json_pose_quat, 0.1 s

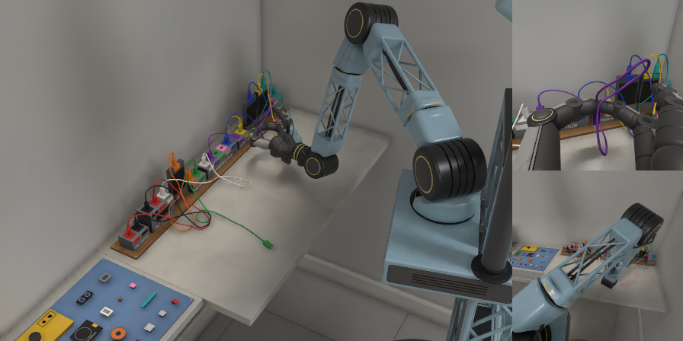R 667 -457 943, 88 -48 1, -48 -88 -6, 0, tips 0 -12 159, 30 98 174, 0 7 162, -30 99 174. Base. Camera 122 1434 2290, 22 -76 -61, -96 -27 -2
{"arm": {"position": [0.667, -0.457, 0.943], "rotation": [0.154, 0.675, -0.196, 0.694], "gripper": 0.000, "thumb": [0.000, -0.012, 0.159], "index": [0.030, 0.098, 0.174], "middle": [0.000, 0.007, 0.162], "ring": [-0.030, 0.099, 0.174]}, "base": [0.000, 0.000, 0.000]}

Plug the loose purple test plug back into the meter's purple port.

{"arm": {"position": [0.679, -0.461, 0.942], "rotation": [0.167, 0.656, -0.181, 0.713], "thumb": [0.000, 0.009, 0.143], "index": [0.030, 0.097, 0.175], "middle": [0.000, -0.026, 0.135], "ring": [-0.030, 0.098, 0.175]}}
